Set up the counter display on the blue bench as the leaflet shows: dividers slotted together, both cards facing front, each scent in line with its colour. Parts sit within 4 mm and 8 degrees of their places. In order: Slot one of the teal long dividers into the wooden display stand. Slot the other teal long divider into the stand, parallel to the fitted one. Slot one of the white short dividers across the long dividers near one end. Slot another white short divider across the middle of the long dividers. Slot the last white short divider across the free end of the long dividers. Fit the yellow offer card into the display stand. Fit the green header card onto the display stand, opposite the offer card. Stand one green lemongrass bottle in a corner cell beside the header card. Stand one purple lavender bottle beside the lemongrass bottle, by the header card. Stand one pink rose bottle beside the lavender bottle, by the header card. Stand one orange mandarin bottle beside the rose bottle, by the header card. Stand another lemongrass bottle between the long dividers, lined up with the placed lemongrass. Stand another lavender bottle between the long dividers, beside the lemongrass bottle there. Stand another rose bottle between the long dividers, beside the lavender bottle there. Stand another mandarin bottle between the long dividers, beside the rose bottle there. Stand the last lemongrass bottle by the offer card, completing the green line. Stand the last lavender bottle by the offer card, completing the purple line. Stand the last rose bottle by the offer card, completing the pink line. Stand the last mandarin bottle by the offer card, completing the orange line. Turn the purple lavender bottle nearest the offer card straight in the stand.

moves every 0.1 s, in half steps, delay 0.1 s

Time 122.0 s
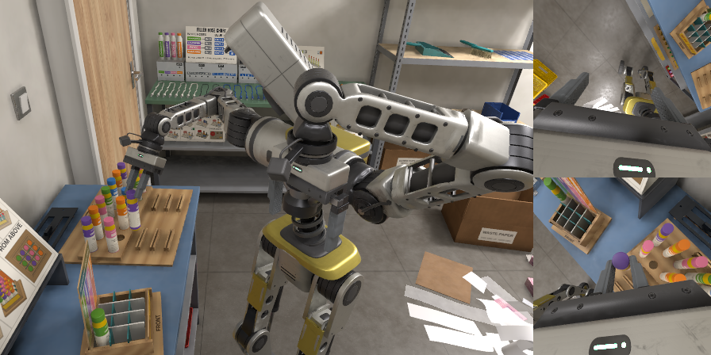C530 R414661487471582450413499549027e463616578 L521597378500600500432500574110e591562377

R510500388498508500500
R508498388500508500500
R512500388500508500500
R510500388500508500500
R510500388498508500500
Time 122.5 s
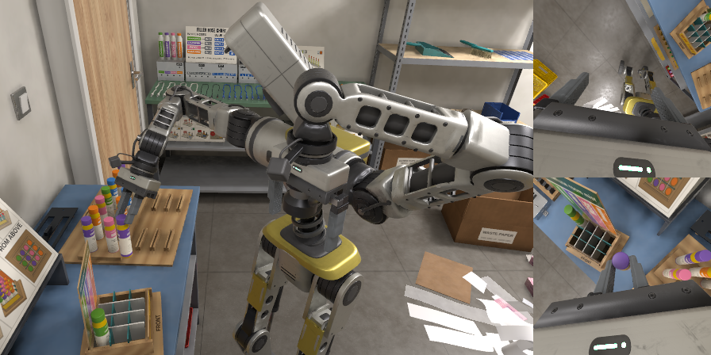C530 R417662457468582453417499555027e433611555 L521597378500600500432500574110e591561377

R512498388498508500500e427480373
R512500388498508500500e443478367
R510504390500506500500
R506510394
R498518404
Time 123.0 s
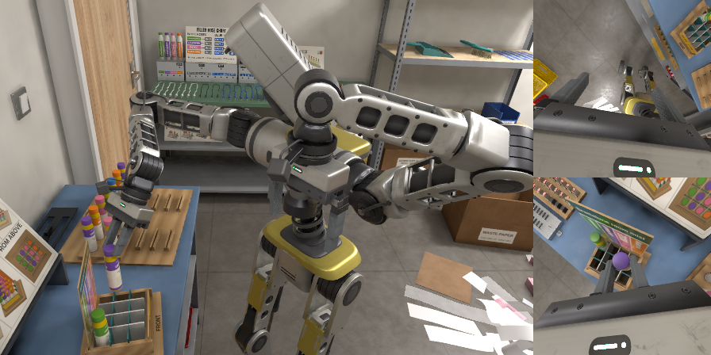C530 R419663427465582455420499560027e419607521 L521597378500600500432500574110e591562378

R492528420498500500500
R489530444
R489526468
R494514486
hold
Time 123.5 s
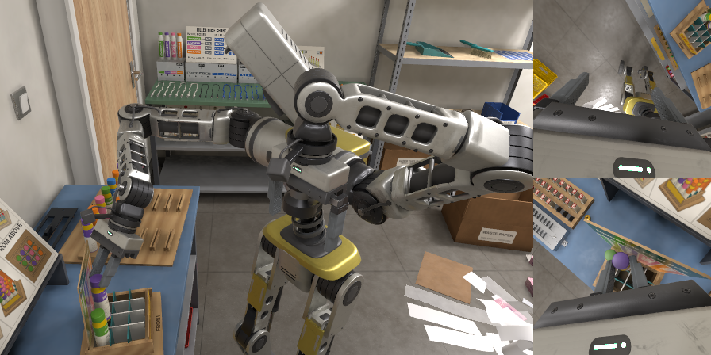C530 R416669414465582454420500560027e418610507 L521597378500600500432500574110e591561378

hold
hold
R498506500500500498500
R496514500
R496526500
R498536500
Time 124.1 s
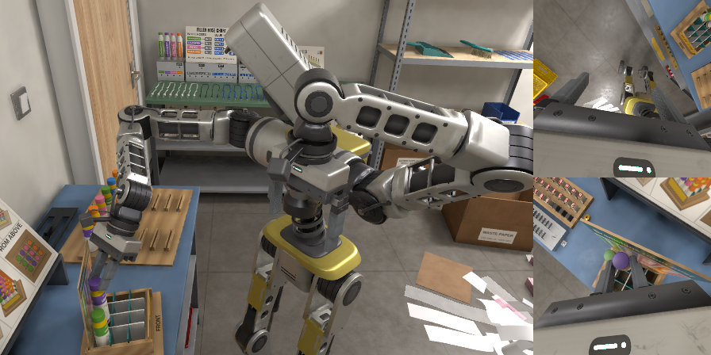C530 R416672414466582454420500560027e418612507 L521597378500600500432500574110e591562377

R500540500e500512494
R500542500
R500538500500502500500
R502534502
R500524500
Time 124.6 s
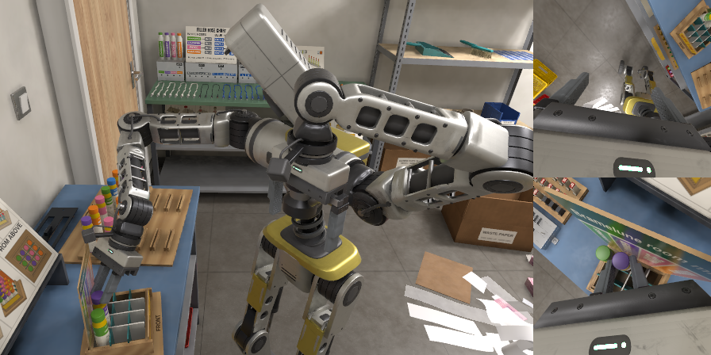C530 R416682414465582454421500561027e418616506 L521597378500600500432500574110e591562378

R500516500500500500510
R500508500500500500505
hold
hold
hold
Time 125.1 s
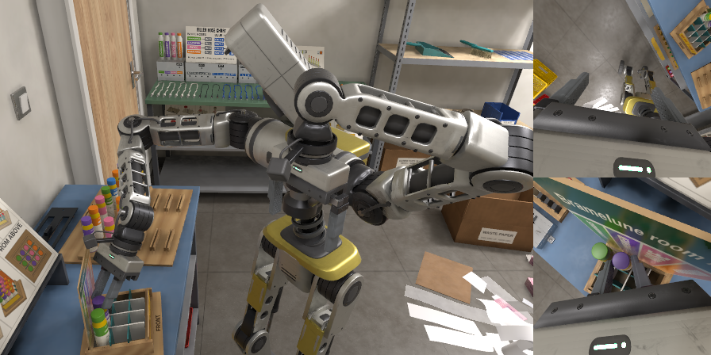C530 R416685414465582454421500561032e418617505 L521597378500600500432500574110e591562378

hold
R504486504e500486504 Le502490496
R506472512500500500512e498476514
R507456526
R503452544
R489458566500506500500
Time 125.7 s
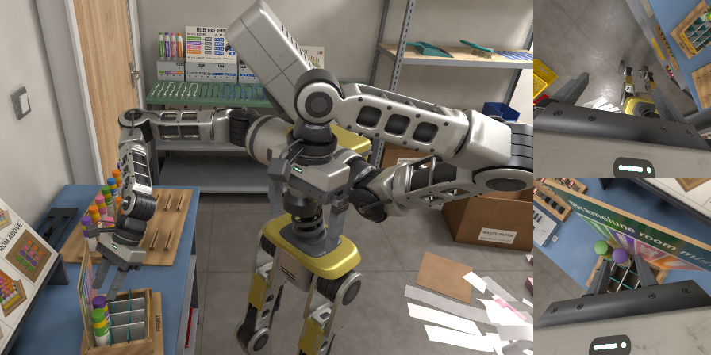C530 R417676419465582454421500561044e418612511 L521597378500600500432500574110e591561377

R478474590500510500500
R470484605500516500500
R466486609500520500500
R466486609500522500500
R466486609502524500500
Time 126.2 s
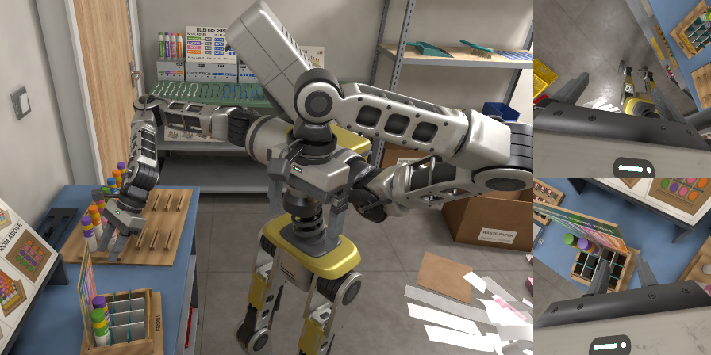C530 R410671446459582460430501572044e423611538 L521597378500600500432500574110e591561377

R466488611502528500500
R466490611500530500500
R466492607500532500500
R468494603500536500500
R472498591502534500500
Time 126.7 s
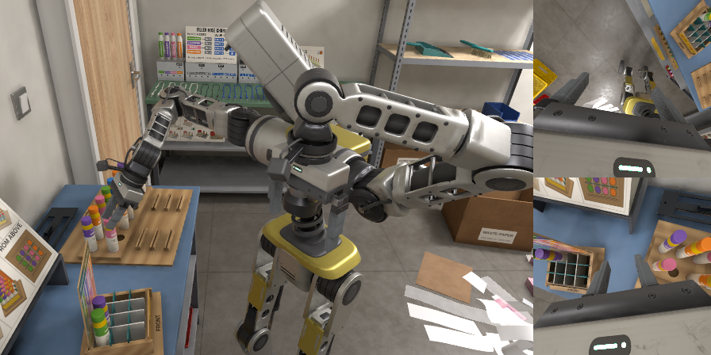C530 R401668475449582473453501588044e437611560 L521597378500600500432500574110e591561377

R476504579502530500500
R479520570500528500500
R481532564500526502500
R487536542502520500500
R494530518500512500500
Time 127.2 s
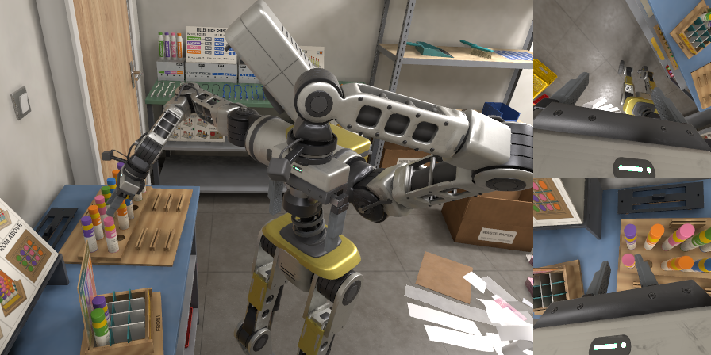C530 R396674492444582486476500597044e445611567 L521597378500600500432500574110e591561377

R498518502
R500506500
hold
hold
R498508500
R496520498502500500500
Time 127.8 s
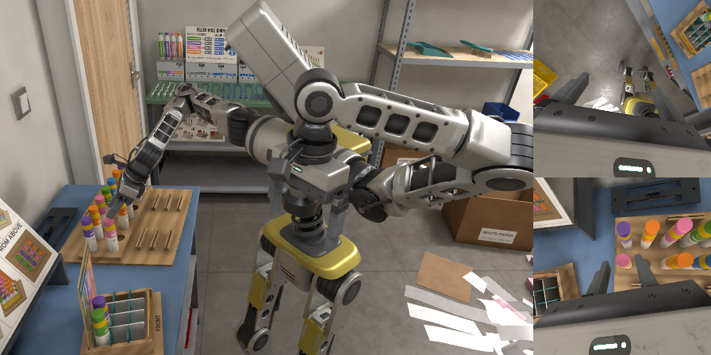C530 R396676493444582487478500598044e444611567 L521597378500600500432500574110e591561377

R494534498
R494540498
R496536498
R498526498
R498514500
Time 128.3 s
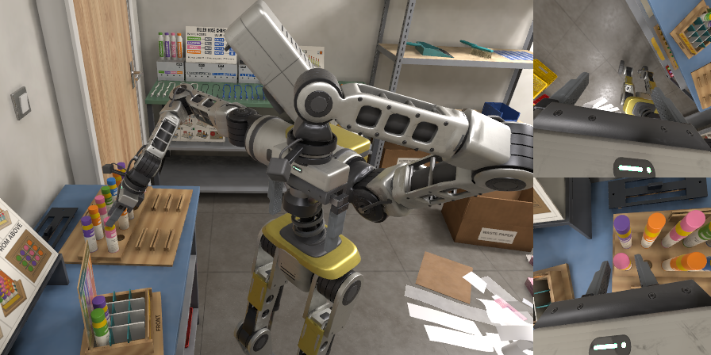C530 R394685492444582488478500598044e441612563 L521597378500600500432500574110e591561377

hold
R500500500
R502500500500500500479
hold
R500500500
